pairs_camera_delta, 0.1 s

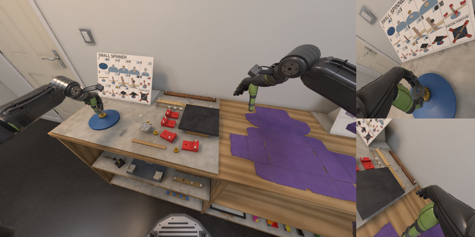R 287 -80 524, 0 72 69, -16 -68 71, 96, tips 15 -12 123, 21 106 124, 4 106 125, -13 107 122, -28 104 102. L -439 -52 659, -2 72 69, 27 67 -69, 34, tips 16 -21 124, 24 -70 125, 6 -70 125, -10 -43 56, -22 -41 51. Base. Head 0 44. Camera 511, 0 -72 -69

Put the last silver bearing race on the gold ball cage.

R: position x=+0 y=+0 z=+0 thumb thumb_x=+0 thumb_y=+0 thumb_z=+0 index index_x=+0 index_y=+0 index_z=+0 middle middle_x=+0 middle_y=+0 middle_z=+0 ring ring_x=+0 ring_y=+0 ring_z=+0 little little_x=+0 little_y=+0 little_z=+0 | L: position x=+0 y=+4 z=+4 rotation rx=+0.1 ry=+0.0 rz=+0.0 grip=-15 thumb thumb_x=+1 thumb_y=-11 thumb_z=-2 index index_x=-1 index_y=+6 index_z=-2 middle middle_x=+0 middle_y=+5 middle_z=-2 ring ring_x=+0 ring_y=+0 ring_z=+0 little little_x=+0 little_y=+0 little_z=+0 | base forward=+0 left=+0 turn_left=+0.0
